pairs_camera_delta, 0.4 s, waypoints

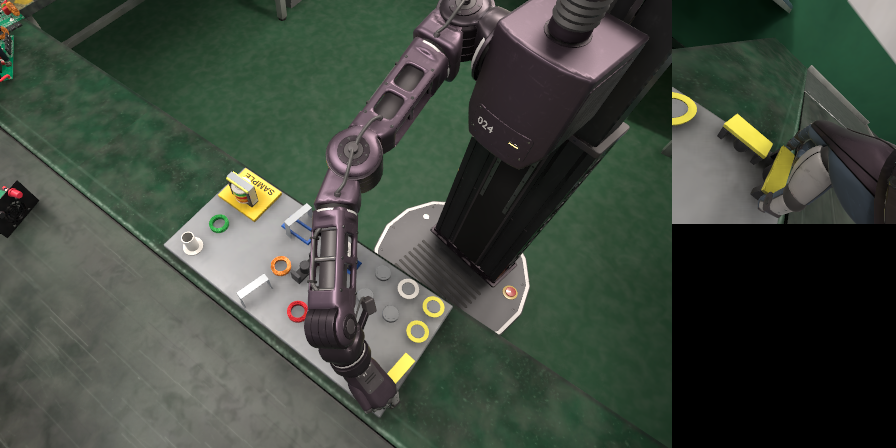R 70 289 781, 0 49 87, 70 63 -35, 38, tips 13 4 105, 13 72 105, 5 37 62, -8 34 55, -18 33 49. Base. Camera 1617, 0 -48 -87

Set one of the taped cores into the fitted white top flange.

position x=-3 y=-28 z=-27 rotation rx=+0.3 ry=-0.8 rz=-0.4 grip=-16 thumb thumb_x=+1 thumb_y=+28 thumb_z=-3 index index_x=+2 index_y=-26 index_z=-4 middle middle_x=+0 middle_y=+0 middle_z=-4 ring ring_x=+0 ring_y=+0 ring_z=-4 little little_x=+1 little_y=+1 little_z=-3 | base forward=+0 left=+0 turn_left=+0.0
